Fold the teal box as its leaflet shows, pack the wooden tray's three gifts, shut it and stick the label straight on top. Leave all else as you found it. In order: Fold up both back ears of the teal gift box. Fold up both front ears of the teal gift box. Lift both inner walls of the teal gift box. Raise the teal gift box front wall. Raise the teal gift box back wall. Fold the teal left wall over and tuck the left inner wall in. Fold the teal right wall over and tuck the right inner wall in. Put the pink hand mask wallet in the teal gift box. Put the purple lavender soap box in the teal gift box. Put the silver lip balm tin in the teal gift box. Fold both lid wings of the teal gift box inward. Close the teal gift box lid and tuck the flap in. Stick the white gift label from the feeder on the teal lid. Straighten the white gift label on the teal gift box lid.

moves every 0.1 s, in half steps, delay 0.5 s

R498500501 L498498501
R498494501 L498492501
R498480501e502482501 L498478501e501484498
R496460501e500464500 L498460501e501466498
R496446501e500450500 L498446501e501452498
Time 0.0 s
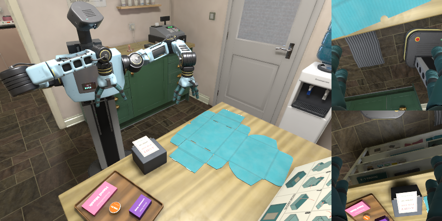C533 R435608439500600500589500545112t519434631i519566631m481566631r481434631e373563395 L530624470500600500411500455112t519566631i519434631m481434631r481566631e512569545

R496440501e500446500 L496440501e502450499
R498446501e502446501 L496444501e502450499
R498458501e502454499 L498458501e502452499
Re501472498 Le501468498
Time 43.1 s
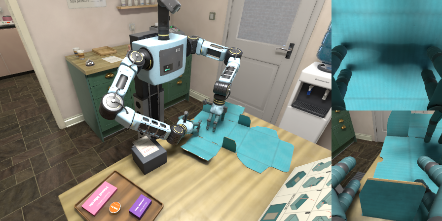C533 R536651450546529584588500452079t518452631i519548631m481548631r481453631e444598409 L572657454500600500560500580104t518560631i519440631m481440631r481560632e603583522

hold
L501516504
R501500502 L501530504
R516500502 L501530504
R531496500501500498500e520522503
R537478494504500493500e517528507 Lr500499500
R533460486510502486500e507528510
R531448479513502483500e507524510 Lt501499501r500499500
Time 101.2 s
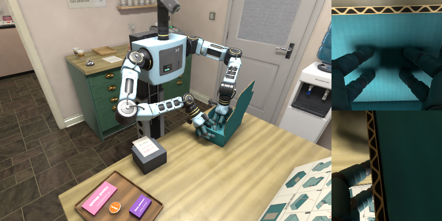C533 R560653423559571460565489576004t519488627i519508627m481511628r481491628e459607411 L580659457500600501566499575037t518529630i519476630m481476629r481526630e606585526

R501522498496500499500t500501500i500501500m500497499r500504499
R501524498t500500499i500501500r500503499
R501526498497500497500t501500500i500498500m500500501r500504499
Ri500498499
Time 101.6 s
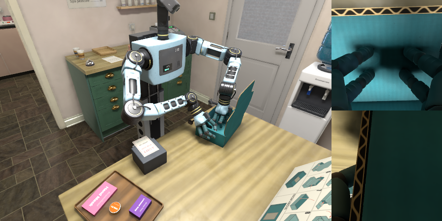C533 R560653422553569450566504575006t519488628i519510628m481510627r481489628e465609412 L580659457500600501566499575038t518529630i519475630m481475630r481526630e605585526

Rt500502500i500496499m500497500r500507498
R501522498t500504500i500496499r500508498
Rm500496499
hold
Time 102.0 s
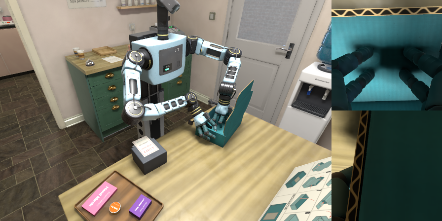C533 R560654423553568449566505575008t518487628i519512628m481510627r481488629e466610412 L580659457500600501566499575038t518529630i519475630m481475630r481526630e605585526

Rt500503499 L500512500
R501514498499500496500 L500488500
R501508498502500494500 L498456499
R502500499504500495500 L499412498e510458509
R502494499506498493500m500497499 L500380500i500498500m500498500r500502500e511442511
R502494501 L506374510498500501500e514440523
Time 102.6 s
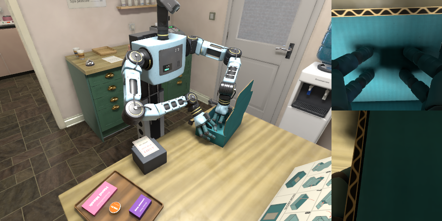C533 R560654423552569450566505575006t519488629i519510628m481510628r481488629e466610412 L580659457500600501566499575038t518529630i519475630m481475630r481526630e605585526

R498494501m500495499r500506498 L506410514
Rm500494498 L503452511
R497498503
hold
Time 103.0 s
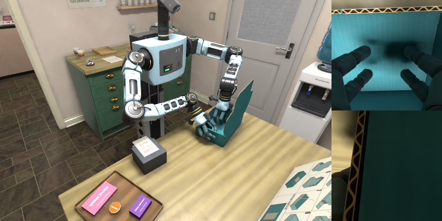C533 R560654422553570451566502575006t519488629i519510628m481510628r481488629e465610412 L580650457500600500566500575042t518530631i519472631m481471631r481528631e606582527

hold
R495500495500502500500r500505498 L508482517
R491500487500504500500 L519466534498500501500
R486500475500506500500 L536452556495500505500
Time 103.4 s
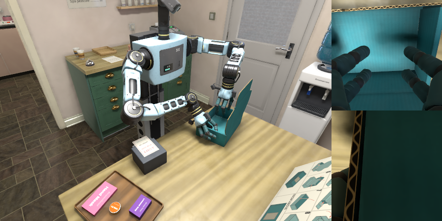C533 R561653422554569453565500576006t519487630i519510628m481511629r481489629e464609412 L581636458499600499566501575043t518530631i519470631m481470630r481530631e608574530

R484500467500506500500 L547450569492502508500
R485500465500508500500 L557452580488502513500
R486500467 L560456583486504515500
R489500474501506498500 L561460586483504516500
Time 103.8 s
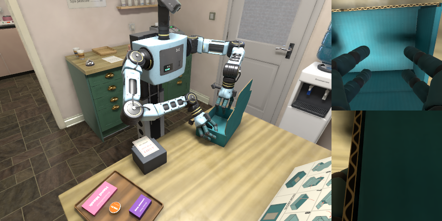C533 R561653421554569453566500575006t519487629i519510628m481511629r481489629e464608412 L582634459499600499566501575043t518530631i519470631m481470630r481530631e608574531

R492500483t500502499i500498499m500495498r500504499 L561460587483504516500
R494498492500502500500t500501500i500499500m500498500r500501500 L561460587483504518500
Rt500499500i500501500m500501500r500499500 L563458586483502518500
Rt500497500i500503500m500503500r500497500 L563460586483502516500
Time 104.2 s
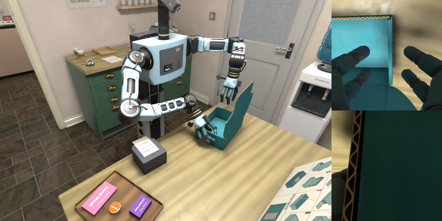C533 R558653416552570451569500573006t519487629i519510628m481511629r481489629e461607411 L590626471494600493566509574043t518530631i519470631m481470630r481530631e612572546

R498500499t500495500i500505500m500505500r500495500 L561460586483502516500
Rt500492500i500510501m500510501r500490500 L561460586483504516500
Rt500493501i500510502r500491501 L557460580485504517500
Rt500495501i500508502m500507501r500493501 L540472557
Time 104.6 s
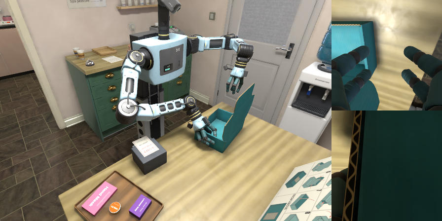C533 R557653413551570450570500572007t519487630i519510628m481512629r481488630e459606410 L601619485484597482566524571043t518530631i519470631m481470630r481530631e611572569

Rm500504501 L519486528496502505500
Ri500503501
L498500499500500500500
Rt500499500
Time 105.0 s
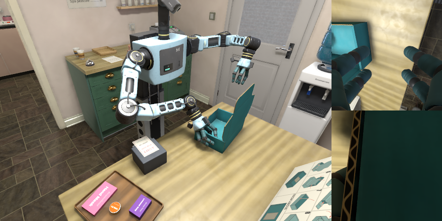C533 R557653413551570450570500572021t519480630i519517629m481518629r481481630e459606410 L612612500474592472564538567043t518530631i519470631m481470630r481530631e605572586

hold
hold
hold
R496500501 L496500501
